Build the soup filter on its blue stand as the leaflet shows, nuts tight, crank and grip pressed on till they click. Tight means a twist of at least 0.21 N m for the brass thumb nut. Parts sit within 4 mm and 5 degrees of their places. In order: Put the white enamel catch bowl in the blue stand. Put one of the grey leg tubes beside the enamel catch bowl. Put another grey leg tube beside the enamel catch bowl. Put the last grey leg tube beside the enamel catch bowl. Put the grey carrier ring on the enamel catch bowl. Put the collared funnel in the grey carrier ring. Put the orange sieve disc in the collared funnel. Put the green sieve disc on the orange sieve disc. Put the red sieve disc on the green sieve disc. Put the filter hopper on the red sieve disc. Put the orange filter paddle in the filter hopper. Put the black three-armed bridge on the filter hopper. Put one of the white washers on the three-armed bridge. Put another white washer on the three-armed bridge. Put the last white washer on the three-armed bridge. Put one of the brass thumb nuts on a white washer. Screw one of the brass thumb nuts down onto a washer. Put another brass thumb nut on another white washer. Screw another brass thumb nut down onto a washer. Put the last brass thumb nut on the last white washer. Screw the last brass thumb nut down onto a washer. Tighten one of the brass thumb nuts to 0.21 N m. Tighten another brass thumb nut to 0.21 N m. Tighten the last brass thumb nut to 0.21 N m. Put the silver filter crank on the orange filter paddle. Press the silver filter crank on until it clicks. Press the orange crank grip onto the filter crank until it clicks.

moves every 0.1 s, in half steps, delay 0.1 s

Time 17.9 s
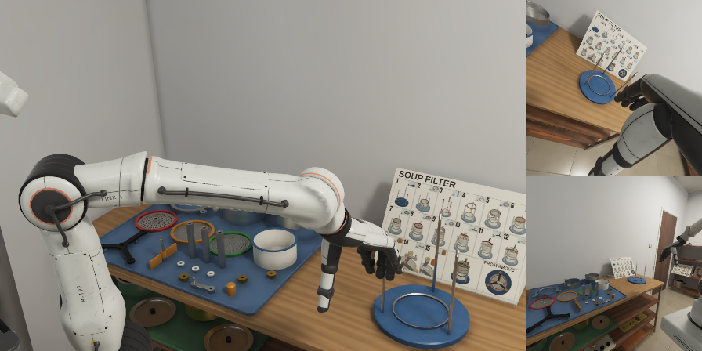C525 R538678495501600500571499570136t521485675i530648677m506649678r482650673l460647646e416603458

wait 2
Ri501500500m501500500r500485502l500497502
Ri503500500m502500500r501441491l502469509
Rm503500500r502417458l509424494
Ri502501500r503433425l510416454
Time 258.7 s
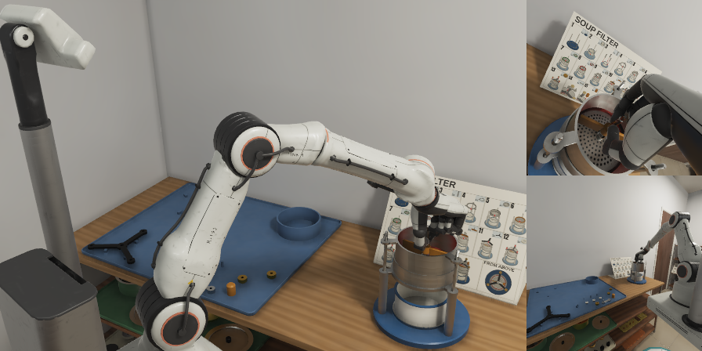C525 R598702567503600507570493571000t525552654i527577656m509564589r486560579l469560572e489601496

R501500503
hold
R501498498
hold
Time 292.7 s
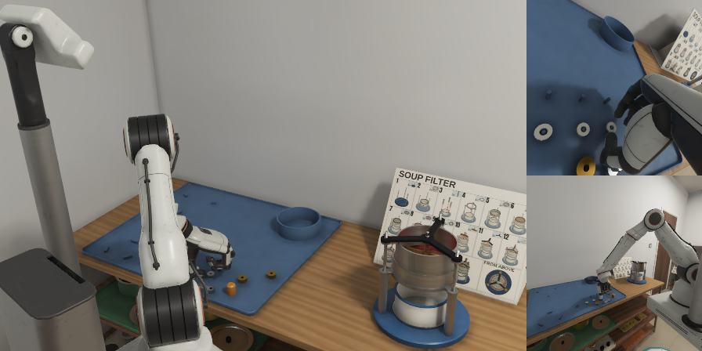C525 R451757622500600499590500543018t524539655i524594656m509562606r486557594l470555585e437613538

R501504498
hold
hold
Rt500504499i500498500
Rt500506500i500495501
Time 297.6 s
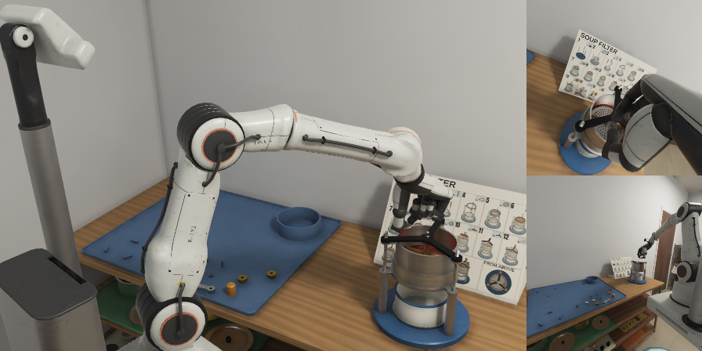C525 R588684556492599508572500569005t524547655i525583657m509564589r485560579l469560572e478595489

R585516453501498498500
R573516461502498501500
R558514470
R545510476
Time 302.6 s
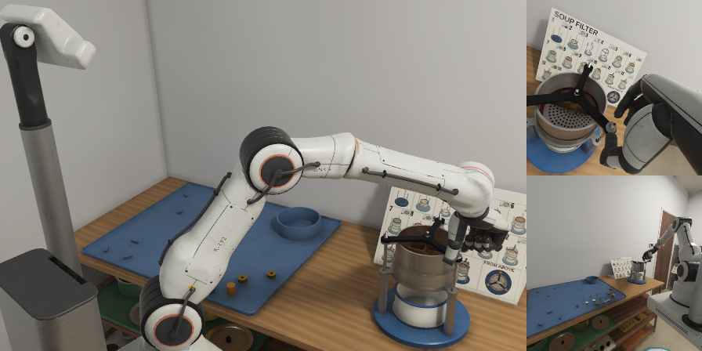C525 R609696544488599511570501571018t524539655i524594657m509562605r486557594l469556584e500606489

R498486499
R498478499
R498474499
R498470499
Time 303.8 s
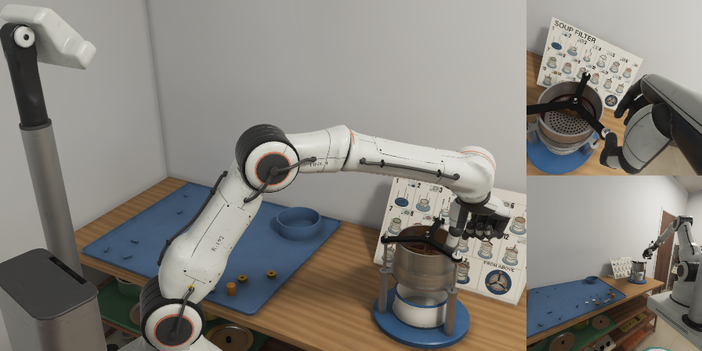C525 R609687544488599512570500571018t524539655i524594657m509562605r486557594l470556585e498605489

R434486553498508499500
R411500573497508497500
R399502579497508497500
R396504582497510497500
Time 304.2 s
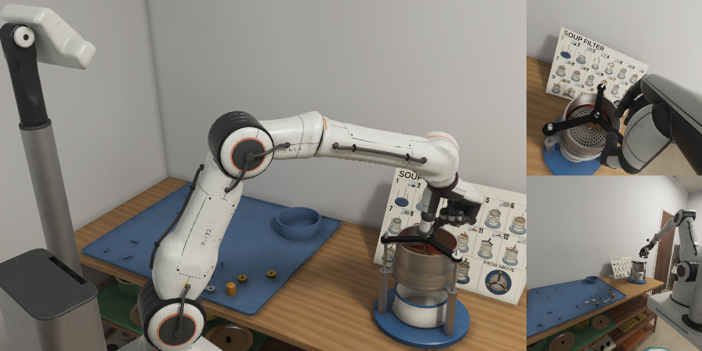C525 R591685559490599511575500567018t524539655i524594657m509562605r486557594l470556585e482597491

R396506582497510497500
R393508583496510498500
R395508579496508498500
R393514572496508498500
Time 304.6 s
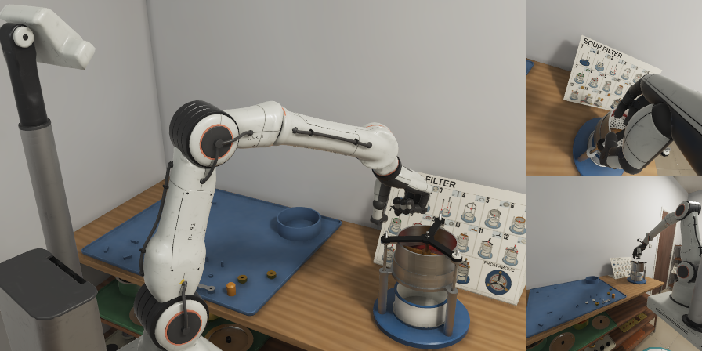C525 R569687577493599509580500561018t524539655i524594657m509562605r486557594l470556585e468592491

R390522566498510499500
R386530560498510499500
R384536553498510499500
R386542543498510499500
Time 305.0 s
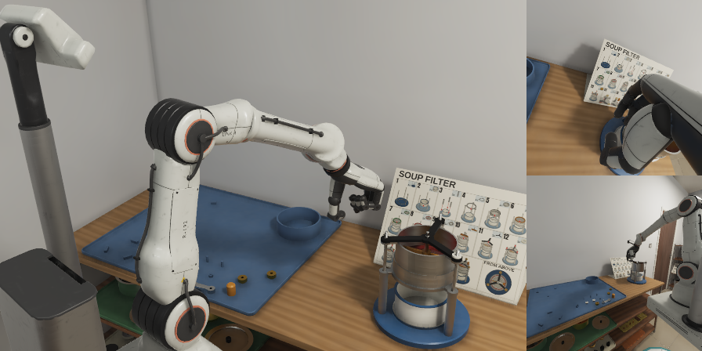C525 R547692590495600508583500555018t524539655i524594657m509562605r486557594l470556585e461591491

R385550536498510499500
R386554528498510499500
R385558525498510499500
R385558525497508501500
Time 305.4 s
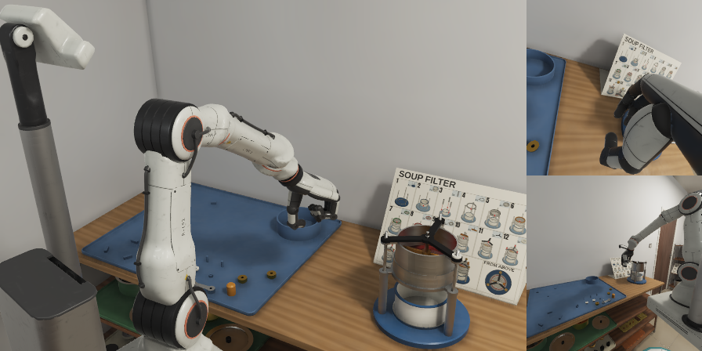C525 R519705598497600506588499548018t524539655i524594657m509562605r486557594l470556585e455591492

R384558527497508501500
R387558526497510501500
R386558528497510501500
R389556531497510501500
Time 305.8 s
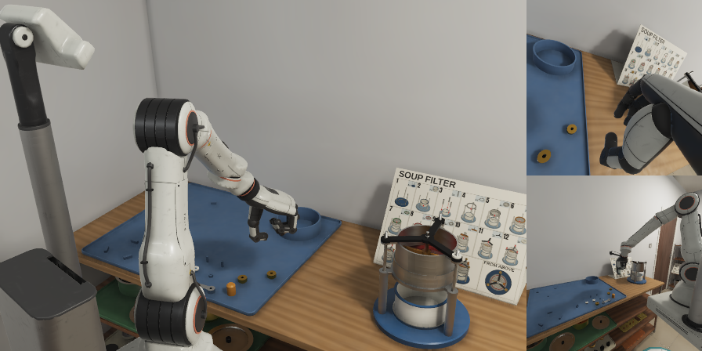C525 R494718604499600504591499541018t524539655i524594657m509562605r486557594l470556585e453592501

R388558533497510501500
R389558536497508501500
R391556541497504501500
R394554544499504502500
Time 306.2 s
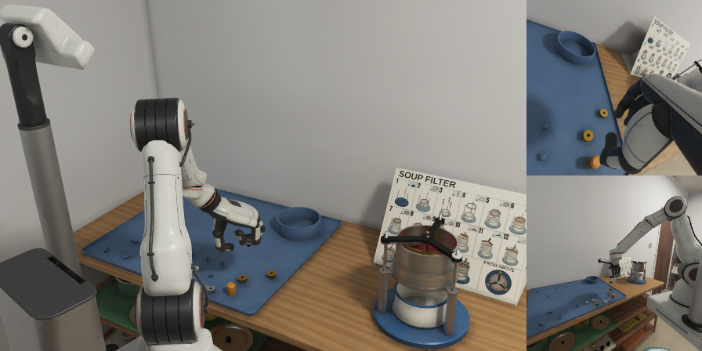C525 R469731613500600502594499535018t524539655i524594657m509562605r486557594l470556585e446598517

R403550544499504502500
R414544540
R422538536498502504500
R437530530498504504500
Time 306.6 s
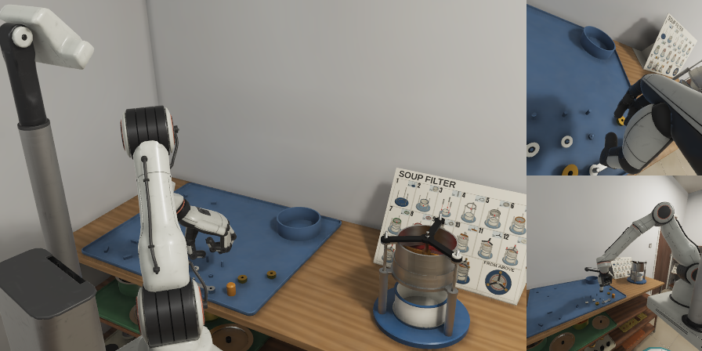C525 R449741622501600501595499532018t524539655i524594657m509562605r486557594l470556585e437608530

R450526525
R462520519501502503500
R473512512
R487504505
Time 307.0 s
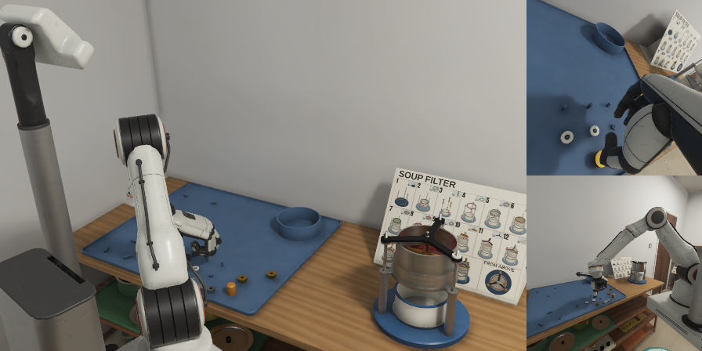C525 R440746626500600500595500530018t524539655i524594657m509562605r486557594l470556585e432612535

R497500501
R501498498500500500500
R501498498
hold
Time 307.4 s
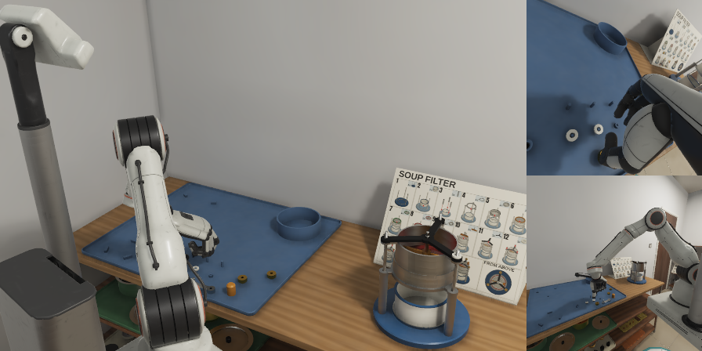C525 R439746626500600500595500530018t524539655i524594657m509562605r486557594l470556585e431614536

hold
hold
R503498497
hold
R503498497
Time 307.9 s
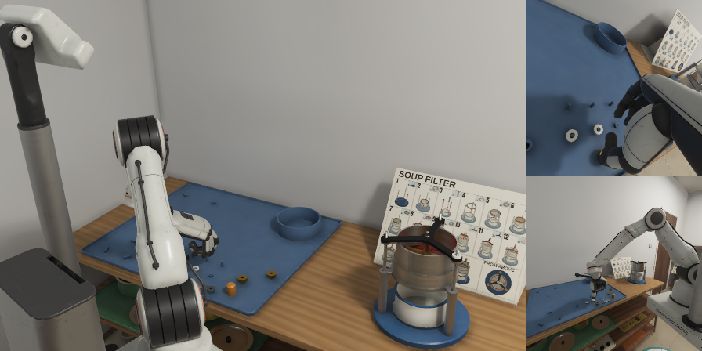C525 R440746626500600500595500530018t524539655i524594657m509562605r486557594l470556585e432613536

hold
hold
hold
R498508506
R495518511
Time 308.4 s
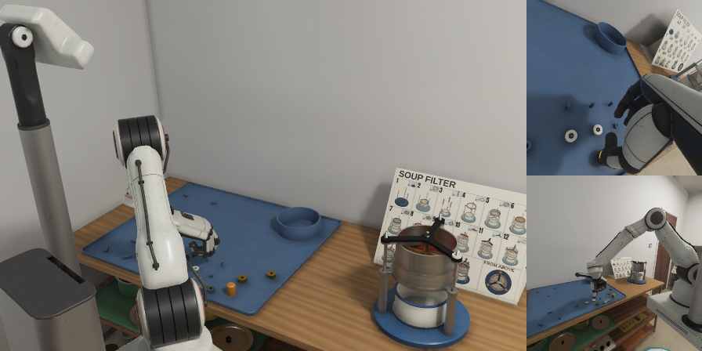C525 R440746626500600500595500530018t524539655i524594657m509562605r486557594l470556585e432613536

R497530512
R498536510
R498534504
R500528500
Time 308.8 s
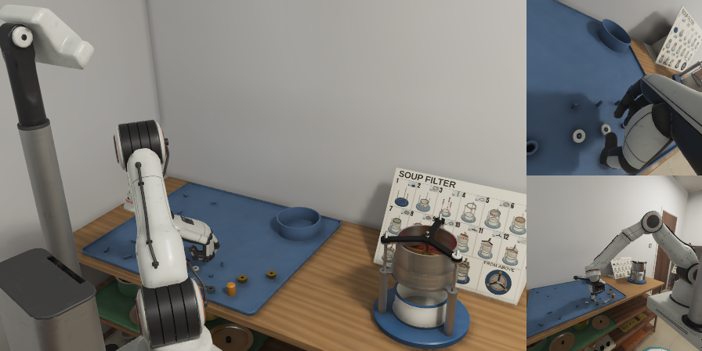C525 R439754629500600500595500530018t524539655i524594657m509562605r486557594l470556585e430619542

R501518498
R501510498
R499504497
hold
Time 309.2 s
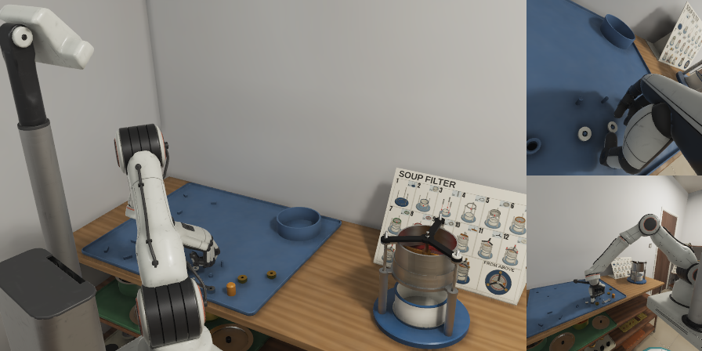C525 R439757629500600500595500530018t524539655i524594657m509562605r486557594l470556585e430621543

R501498498
hold
Rt500503500i500497500
Rt500505500i500495500
Ri500495500
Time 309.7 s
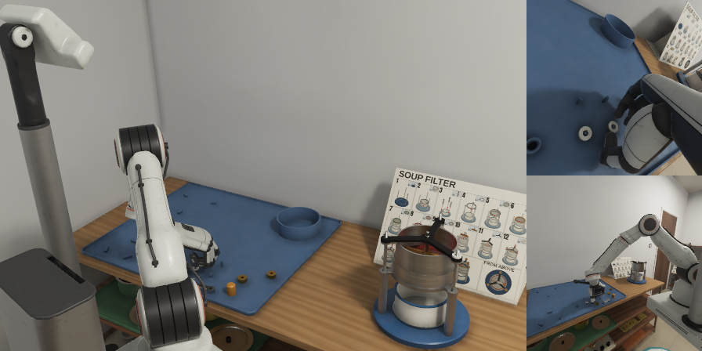C525 R439758629500600500595500530016t524540655i524593657m509562605r486557594l470556585e430621543

Rt500503500i500494500
Ri501494500
Rt500502500i501494500
Rt500503500i501494500
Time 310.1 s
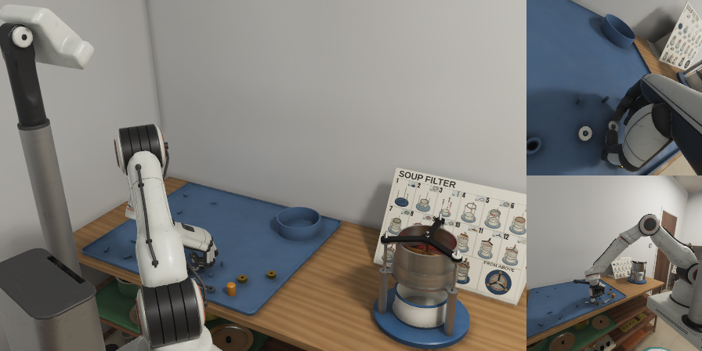C525 R439758629500600500595500530007t524545655i525585657m509562605r486557594l470556585e430621543

Rt500504500i500494500
Rt500500499i500499499
Rt501502498i501497498m500500498r500500498l500500498
Rt501503498i501497497m500499495r500500496l500500496
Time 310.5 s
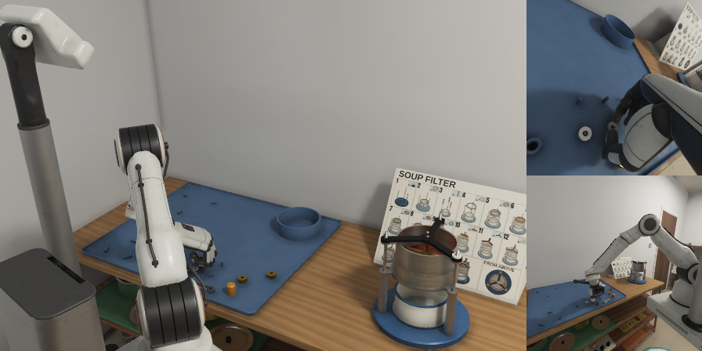C525 R439757629500600500595500530005t524545655i526582657m509562605r486557594l470556585e430621543

Rt501505498i501496498r500500496l501500496
Rm500500495r500500496l501501496
Ri500496499m500500495r500500496l501501496
Rm500500496r500500496
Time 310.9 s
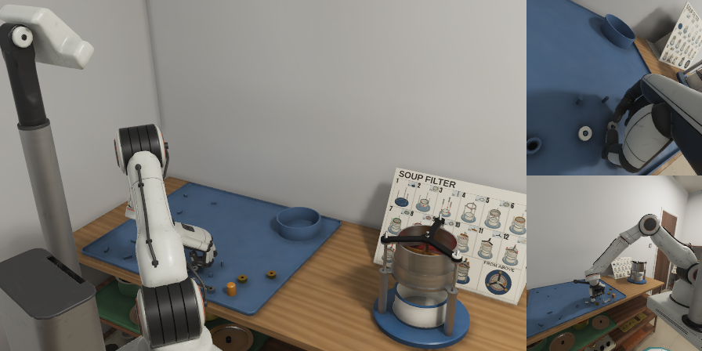C525 R439758629500600500595500530005t524546654i526581656m509561598r486557588l470557579e430621543

R501498498m500500496r500501496l500501497
R501492498m500500496r500501496l500501497
R501486498m500500496r499501496l500501497
R501476498m500501497r499501497l500501497
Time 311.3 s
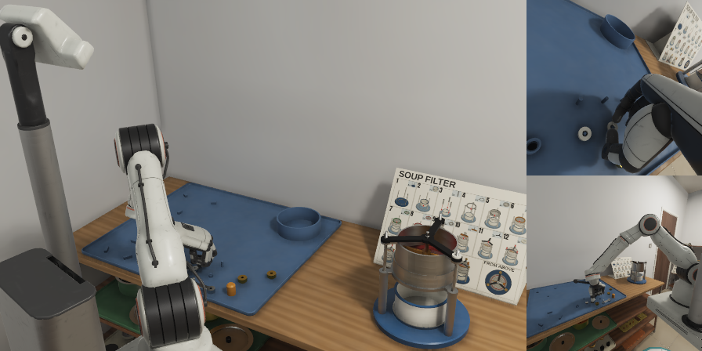C525 R439756629500600500595500530004t524546655i526581656m509561592r486558583l470558575e430620542

R503466497
R523452492502498501500t501506498m500502498r500502498l500501498
R549442486502494501500
R581444478502492501500
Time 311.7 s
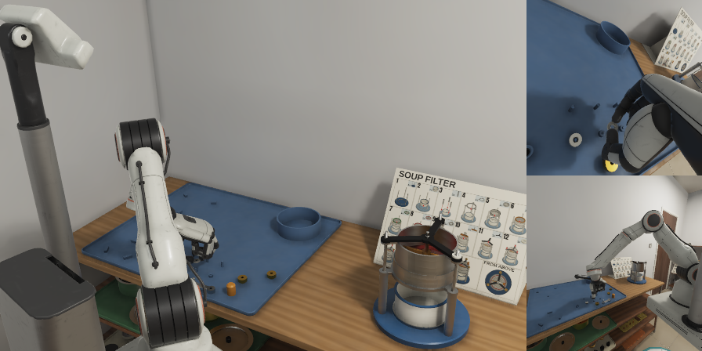C525 R444747628500600501595500532005t524546655i526581657m509563590r486559580l469559572e434613537

R605452473502492501500r499502499
R615458470501490503500
R617454469502490501500
R617454469502492501500
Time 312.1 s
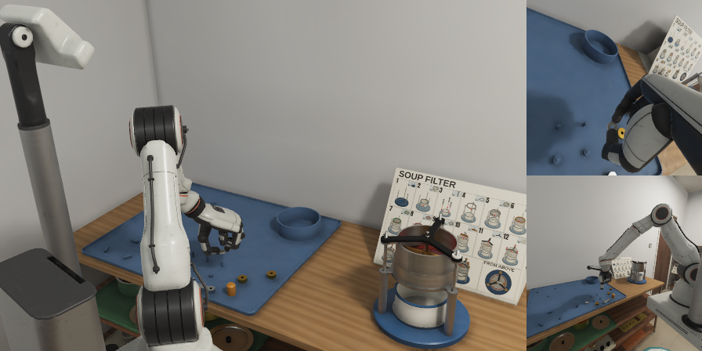C525 R468737622498600502592501539005t524546655i526581657m509564589r485561579l469559572e446603526

R615456470502492501500
R615456470503492499500
R615454468503492499500
R614456468503490499500
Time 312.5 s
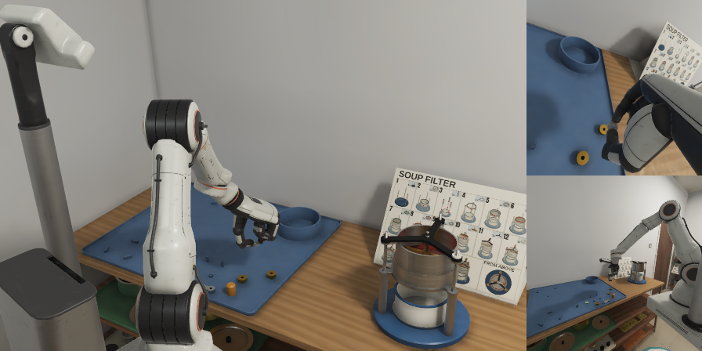C525 R490729617497600503589502545005t524546655i526581657m509564589r485561579l469559572e453599517

R617456469503490499500
R615456470503492499500
R615454470503492499500
R615454468502492501500
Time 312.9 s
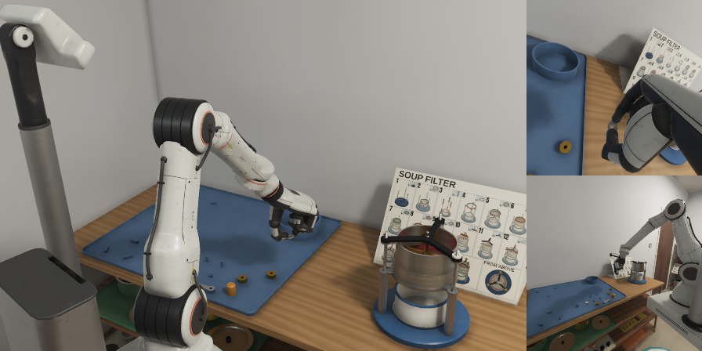C525 R518718610495600505585501552005t524546655i526581657m509564589r485561579l469559572e462595507

R617452469502492501500
R612456471503490499500
R614456472503490499500
R610456471503492499500
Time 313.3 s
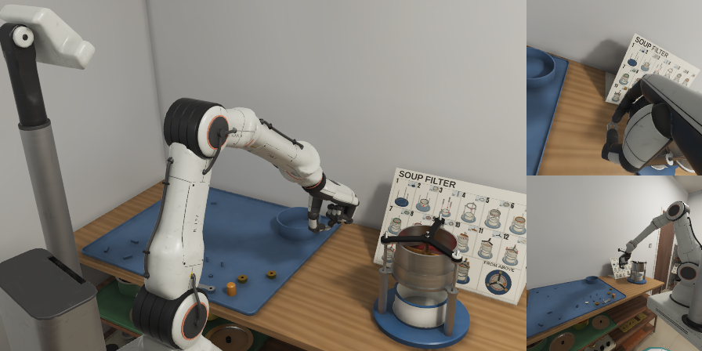C525 R544709604494600506581501558005t524546655i526581657m509564589r485561579l469559572e469595504

R610454471503492499500
R611456469502490501500
R617456469502490501500
R616456471503490499500
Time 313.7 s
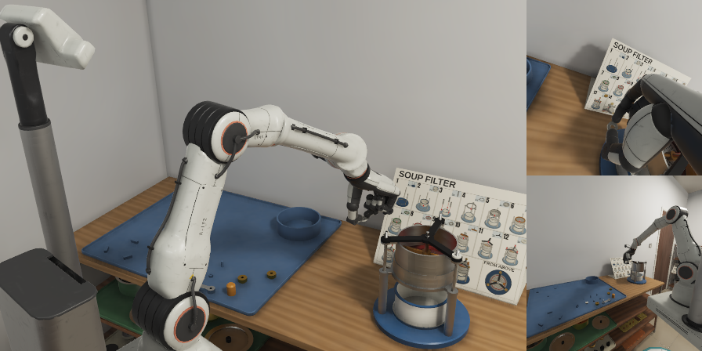C525 R565700599492599507577502563005t524546655i526581657m509564589r485561579l469559572e475597504

R615456470503490499500
R610456471504492500500
R603460472504492500500
R591466475503494499500
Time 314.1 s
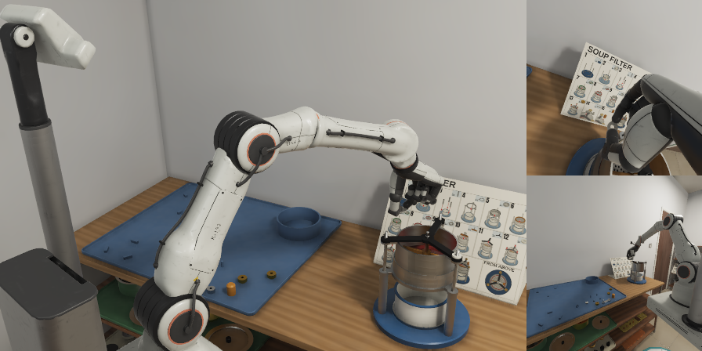C525 R593690592491599508572501569005t524546655i526581657m509564589r485561579l469559572e492606506

R578476481503494499500
R563490483
R551506487
R535512489
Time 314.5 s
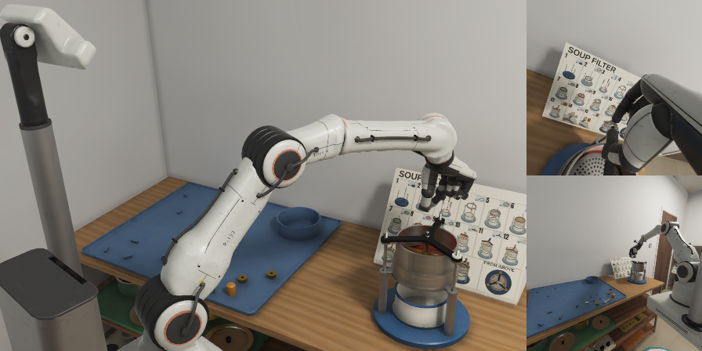C525 R608688589491599509570500572005t524546655i526581657m509564589r485561579l469559572e503614507

R523510492
R510502496
R503500499
hold
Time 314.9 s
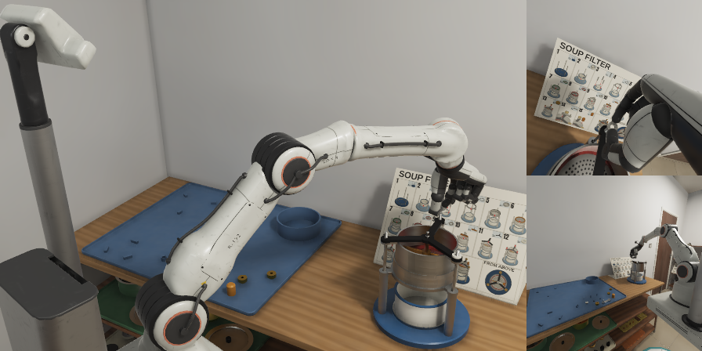C525 R611690588491599509570500571005t524546655i526581657m509564589r485561579l469559572e505616507

hold
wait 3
R496498498
hold
hold
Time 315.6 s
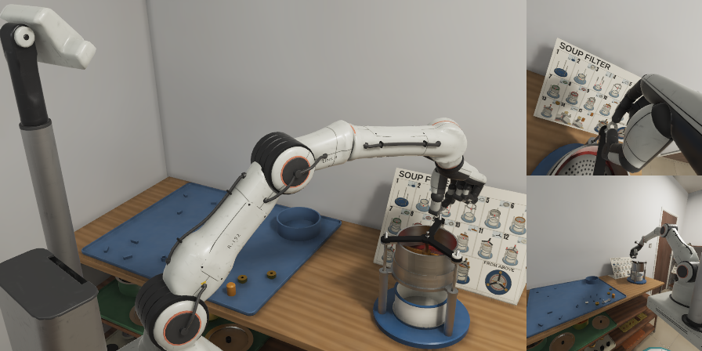C525 R611690588491599509570500571005t524546655i526581657m509564589r485561579l469559572e505616507

hold
R498498499501500503500
R499502502508500508500
R502506501509500510500
R500508500506500507500
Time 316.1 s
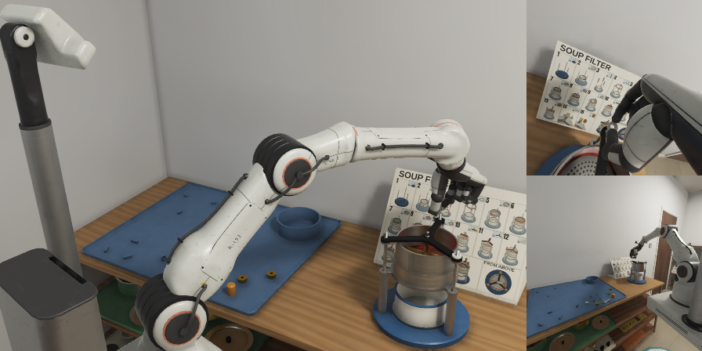C525 R611690588488599512570500571005t524546655i526581657m509564589r485561579l469559572e506617507

R498508499
R496510498
R498510499
R498510499
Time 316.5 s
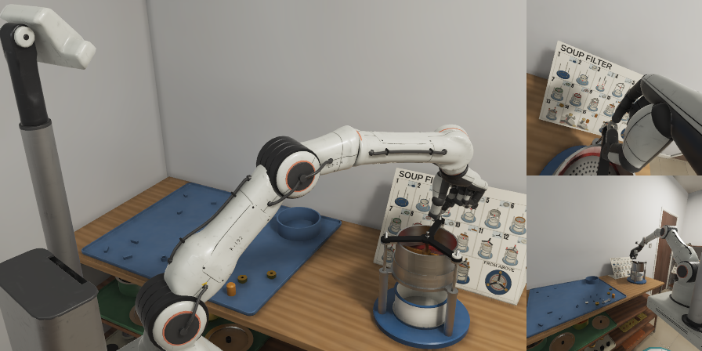C525 R611693589486598513570500571005t524546655i526581657m509564589r485561579l469559572e508618507

R498508499
R498508499
R498508499
R498510499
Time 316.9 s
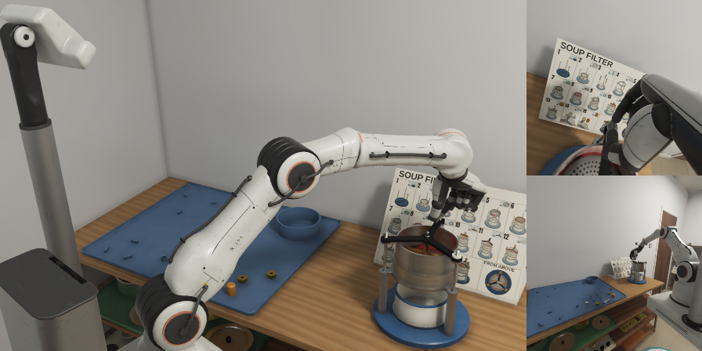C525 R611696589486598514570500571005t524546655i526581657m509564589r485561579l469559572e508618507

R499506497
hold
hold
R496498498
hold
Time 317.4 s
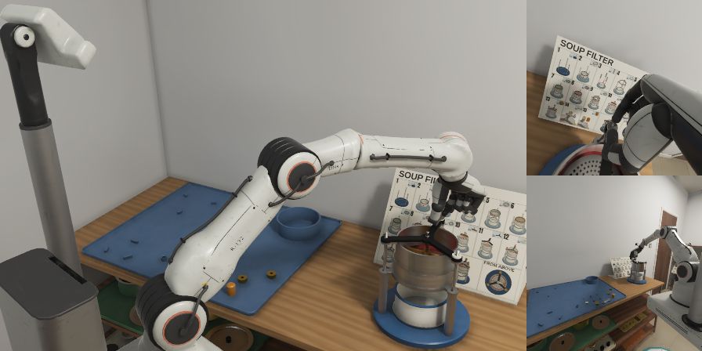C525 R611697589486598514570500571005t524546655i526581657m509564589r485561579l469559572e508619507

hold
Rt500503498i500498499
R498498499t500501500i500499500
Rt500499500i500501500
Rt500498500i500502500
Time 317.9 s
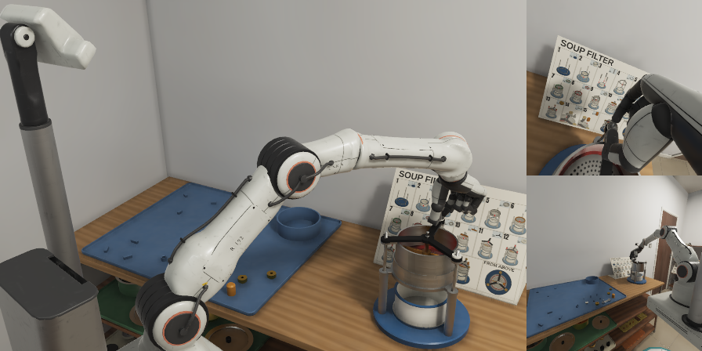C525 R611697589486598514570500571006t524546655i526581657m509564589r485561579l469559572e508618507

Rt500497500i500503500
Rt500495500i499508500m500499505r500499502l500499502
Rt500492500i499511500m500499508r500497509l501497508
Rt500496500i499509500m500500508r500499507l501498505
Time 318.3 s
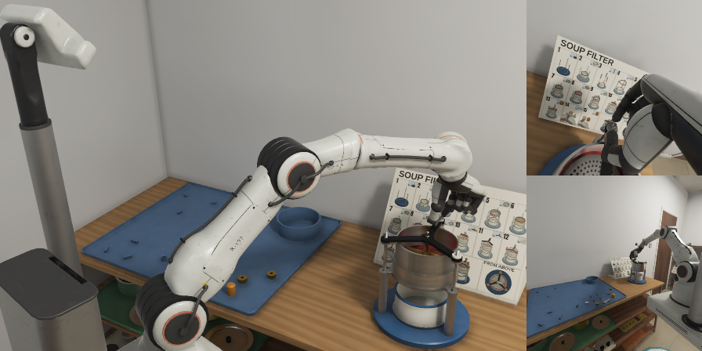C525 R611697589486598514570500571011t524542655i525586657m509563591r485560580l469559572e508618507

Rm499500509r500499504l502497505
Rm499499507r500500503l501498504
Rm500499505
Rr500500503
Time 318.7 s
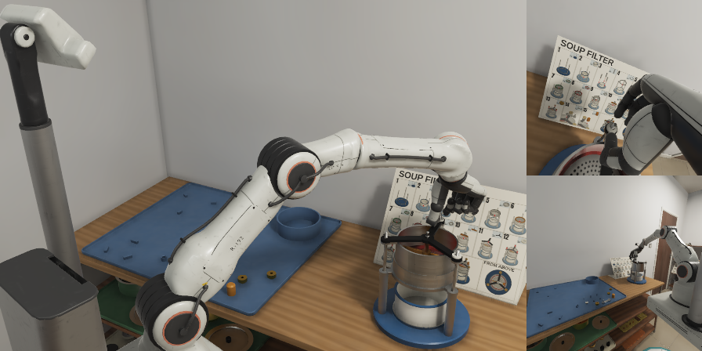C525 R611697589486598514570500571019t524538655i524595657m509562603r486558588l470555580e508618507

Rm500500502r500500503l501500502
Rr500500503
R498496499l500501502
R498492499r500499502
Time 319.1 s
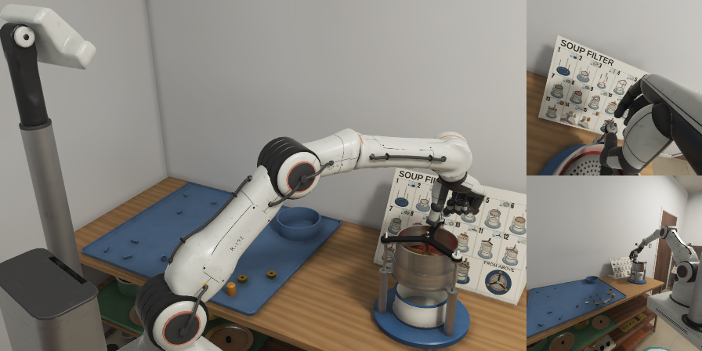C525 R611697589486598514570500571018t524538655i524595657m509562605r486558592l470555583e508618507

R498486499
R498480499
R499474497
R499470497
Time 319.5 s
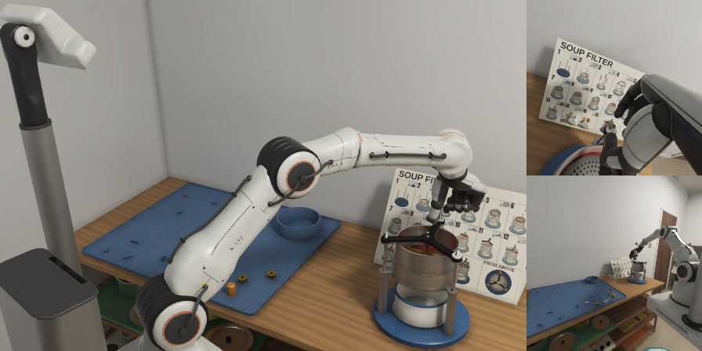C525 R611694589486598514570500571018t524538655i524595657m509562606r486557594l469555584e508618507

R498472499
hold
R498496499
hold
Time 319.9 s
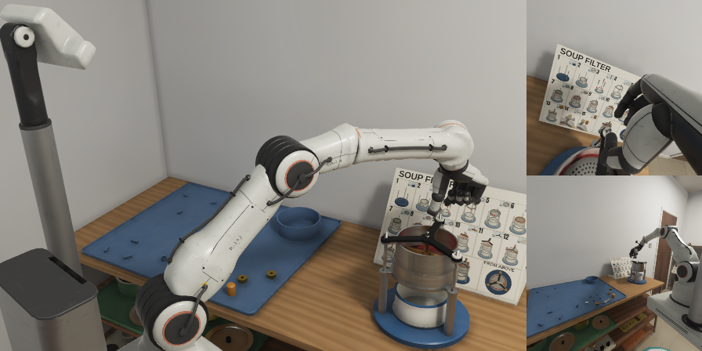C525 R611690589486598514570500571018t524538655i524595657m509562606r486557594l469555584e507617507

hold
R480500507
R458502517498502499500
R433504530
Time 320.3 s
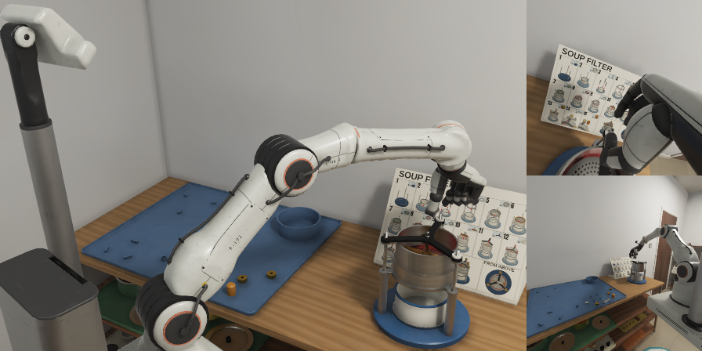C525 R607690591486598513570500571018t524538655i524595657m509562606r486557594l469555584e504615507

R415506538497502497500
R398510546497504497500
R388510550497504497500
R385510551496504498500
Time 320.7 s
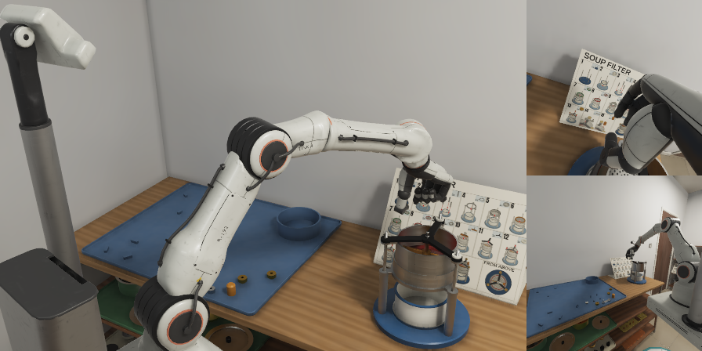C525 R589692599488599512572500569018t524538655i524595657m509562606r486557594l469555584e494608508

R382510552496504498500
R384512553496504498500
R385512551496502498500
R386512549496502498500
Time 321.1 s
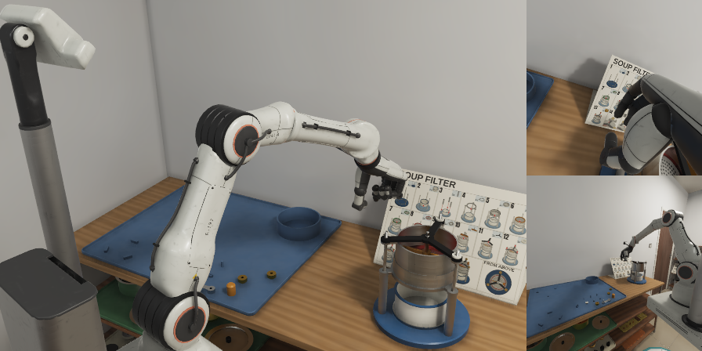C525 R561696612491599510575500567018t524538655i524595657m509562606r486557594l469555584e478600508

R384514549496504498500
R382520543496504498500
R381524539497504497500
R382530533496504498500
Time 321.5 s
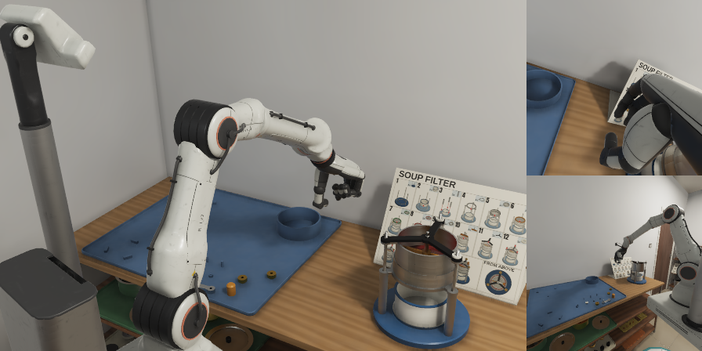C525 R539699621493599508576500565018t524538655i524595657m509562606r486557594l469555584e470598509

R382534526498504499500
R383540520498504499500
R383544516496504498500
R385548510
